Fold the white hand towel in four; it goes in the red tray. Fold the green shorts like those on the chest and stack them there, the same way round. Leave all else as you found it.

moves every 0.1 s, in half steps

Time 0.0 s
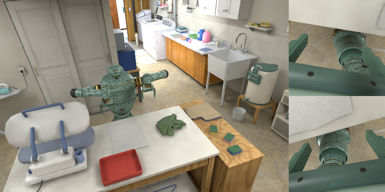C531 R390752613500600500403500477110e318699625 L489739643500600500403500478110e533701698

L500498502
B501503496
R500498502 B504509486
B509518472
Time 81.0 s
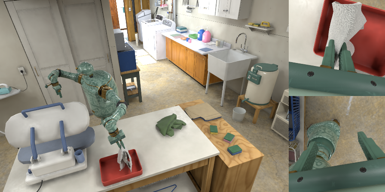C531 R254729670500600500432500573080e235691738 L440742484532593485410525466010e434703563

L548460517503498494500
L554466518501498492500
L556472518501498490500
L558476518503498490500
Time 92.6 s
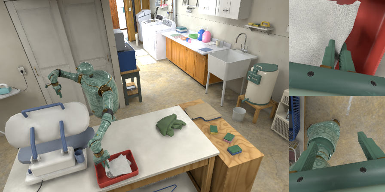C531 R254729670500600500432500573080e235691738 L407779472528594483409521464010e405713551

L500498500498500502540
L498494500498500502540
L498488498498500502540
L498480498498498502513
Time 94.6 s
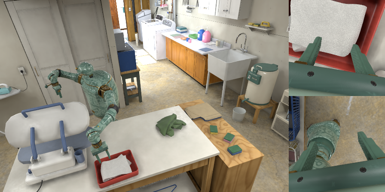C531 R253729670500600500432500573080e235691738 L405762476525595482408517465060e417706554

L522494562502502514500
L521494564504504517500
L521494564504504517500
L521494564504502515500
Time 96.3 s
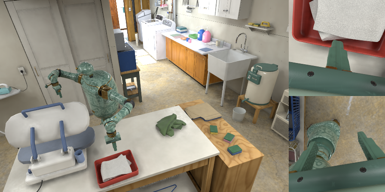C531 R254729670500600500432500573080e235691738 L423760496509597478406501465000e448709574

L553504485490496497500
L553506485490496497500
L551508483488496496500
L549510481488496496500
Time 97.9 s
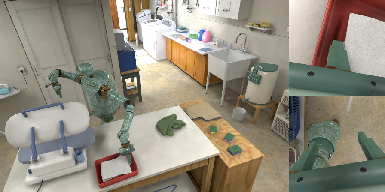C531 R254729670500600500432500573080e235692738 L447782485517591463408500460000e448710574

L500500502
hold
hold
L500502502
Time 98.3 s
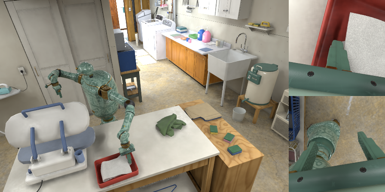C531 R254729670500600500432500573080e235691738 L447782485517591463408500460000e448710574

L499506504
L499510508
L499512508
L501510508
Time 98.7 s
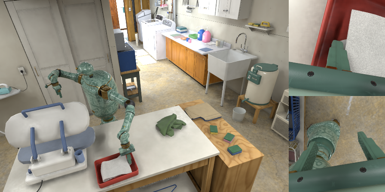C531 R254729670500600500432500573080e235692738 L447784486517591463408500460000e448710574

L501506506
L499504504
hold
hold
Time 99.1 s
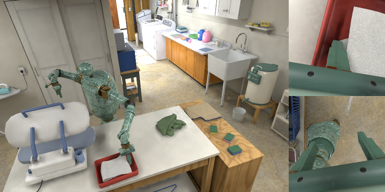C531 R254729670500600500432500573080e235691738 L447785487516591463408500460000e449711575

hold
hold
hold
L502500500
L502502498
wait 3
L500502500
hold
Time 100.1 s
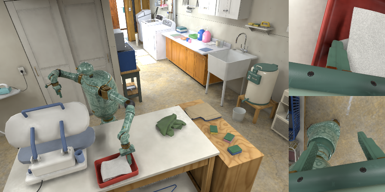C531 R254729670500600500432500573080e235692738 L447785486516591463408500460000e448710574

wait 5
L502502500
hold
hold
L503502496
L505502493
L506500489
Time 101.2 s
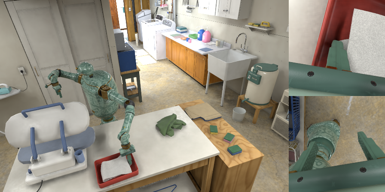C531 R254729670500600500432500573080e235692738 L448785485516591463408500460000e448710574

L506500487
L506498487
L506498487
L506498487
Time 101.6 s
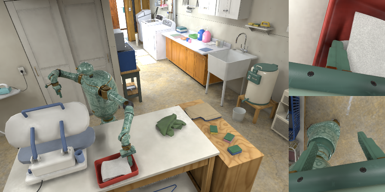C531 R254729670500600500432500573080e235692738 L449785482516591463408500460000e445710571

L506498489
L508498489
L506498487
L503498490
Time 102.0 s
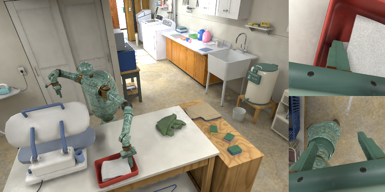C531 R254729670500600500432500573080e235691738 L450785480516591463408500460000e443710569

L503500496
hold
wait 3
L500500500
hold
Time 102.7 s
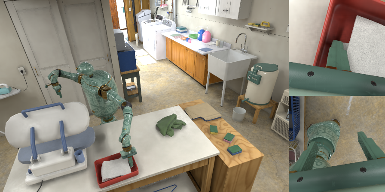C531 R254729670500600500432500573080e235691738 L450785480517591463408500460000e442710569

L500502498
hold
L502502500
L502502500
hold
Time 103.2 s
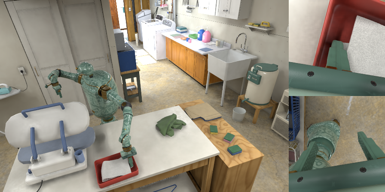C531 R254729670500600500432500573080e235691738 L450785479516591463408500460000e442711568

hold
L502502498
L503502494
L505500493498500500500
L505500491
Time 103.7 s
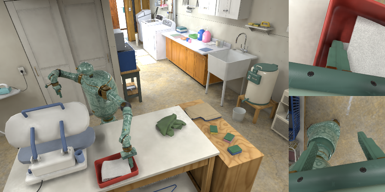C531 R254729670500600500432500573080e235692738 L451785479517591463408500460000e441711567

L505500491498500500500
L503500490498500498500
L503500490498500498500
L503498490
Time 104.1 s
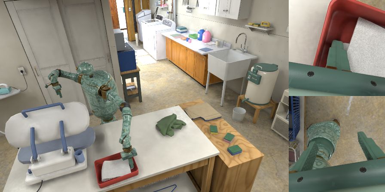C531 R254729670500600500432500573080e235692738 L451785477517591461408500460000e439711566

L503498490496500499500
L505500491
L505500493
L503500490498500500500
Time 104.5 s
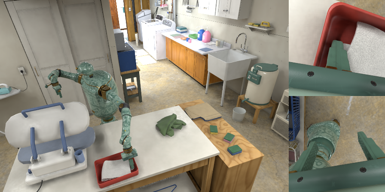C531 R254729670500600500432500573080e235691738 L452785475517590460408500460000e437711565

L503500490
L503500490498500500500
L505498495498500498500
hold
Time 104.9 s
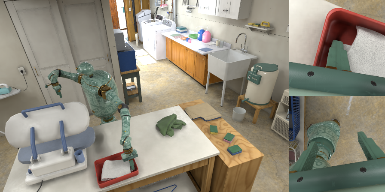C531 R254729670500600500432500573080e235692738 L453785473518589459408500460000e435712563

hold
L500500500
hold
L500492500
L500478502
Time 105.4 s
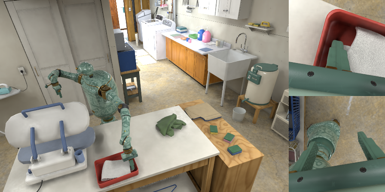C531 R254729670500600500432500573080e235692738 L453784473518589459408500460000e436711564

L497462508
L494448513500498502500
L489440519500500502500
L484440524502502500500
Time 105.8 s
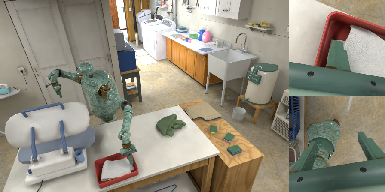C531 R254729670500600500432500573080e235691738 L451773476518589458408500460000e442710569

L478442527504502501500
L471446532508502503500
L466452538510504503500
L462462543512506504500
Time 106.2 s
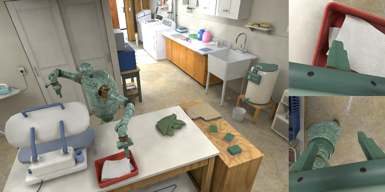C531 R254729670500600500432500573080e235691738 L445762483515591462408500462000e448709574

L457472546513506506500
L452480550515504506500
L452488552517504507500
L450492551519504507500e505502505
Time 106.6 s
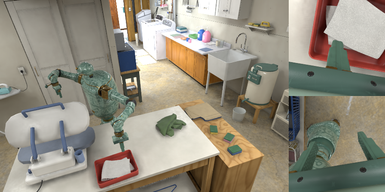C531 R254729670500600500432500573080e235691738 L437758492511595470407500464000e451709578

L455496546517504507500e504504503
L462498537515502506500e500502500
L476502525512502504500
L488502512
